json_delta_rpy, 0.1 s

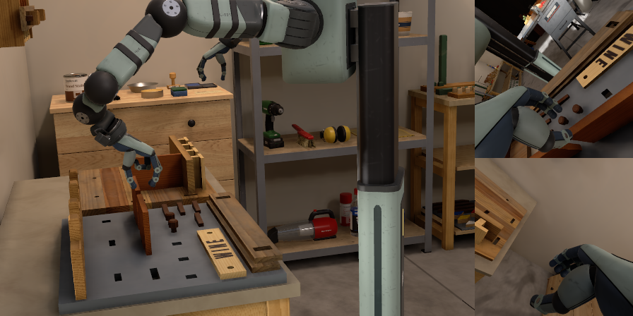R 467 -350 274, 1 0 -100, 98 18 1, 50, tips 13 8 105, 18 71 106, 3 71 105, -10 72 102. L 361 464 144, 0 -1 -100, 76 65 -1, 28, tips 13 -19 104, 20 -60 105, 5 -60 105, -8 -34 55. Base. Camera -289 1819 540, 29 -93 -23, -96 -29 -5

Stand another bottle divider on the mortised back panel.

{"right": {"position": {"x": 0.0, "y": 0.3, "z": 0.1}}, "left": {"position": {"x": -5.4, "y": 13.7, "z": -2.7}, "rotation": {"roll": 0.0, "pitch": 0.2, "yaw": -2.8}}}
